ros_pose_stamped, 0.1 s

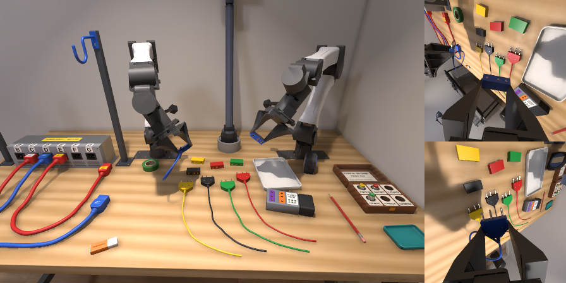R 244 -153 139, 14 52 -84, -8 85 52, 47. L 205 89 160, 32 -61 -73, 8 78 -62, 49. Camera 860 -32 477, -89 -4 -46, -4 100 -2
right_pose: {position: {x: 0.2440, y: -0.1533, z: 0.1391}, orientation: {x: -0.018, y: 0.959, z: 0.271, w: 0.078}}
right_gripper: {position: 0.0469}
left_pose: {position: {x: 0.2054, y: 0.0885, z: 0.1598}, orientation: {x: -0.015, y: 0.929, z: -0.330, w: 0.166}}
left_gripper: {position: 0.0492}

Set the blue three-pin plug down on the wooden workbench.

right_pose: {position: {x: 0.2295, y: -0.1689, z: 0.1244}, orientation: {x: -0.030, y: 0.976, z: 0.210, w: 0.059}}
right_gripper: {position: 0.0369}
left_pose: {position: {x: 0.2011, y: 0.1025, z: 0.1449}, orientation: {x: -0.023, y: 0.950, z: -0.262, w: 0.170}}
left_gripper: {position: 0.0392}
